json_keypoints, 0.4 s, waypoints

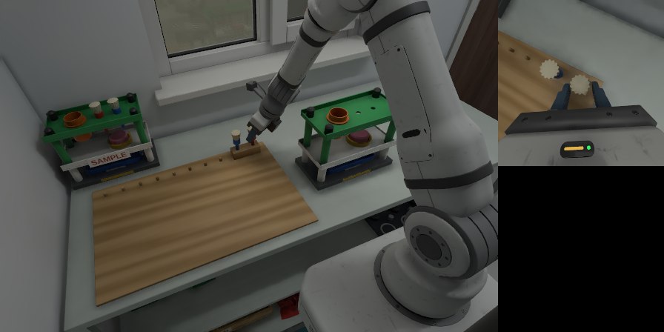R 645 91 81, 40 24 -88, 51 -86 0, 42. Base. Camera -70 375 674, 68 -25 -69, -38 -92 -5
{"arm": {"points": [596.5, 62.7, 187.3, 628.8, 117.7, 81.1, 660.6, 64.9, 81.2]}, "base": [0.0, 0.0, 0.000]}

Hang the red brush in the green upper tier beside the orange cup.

{"arm": {"points": [596.6, 62.7, 187.1, 635.9, 106.1, 80.9, 653.7, 76.4, 81.0]}, "base": [-0.1, 0.0, 0.000]}
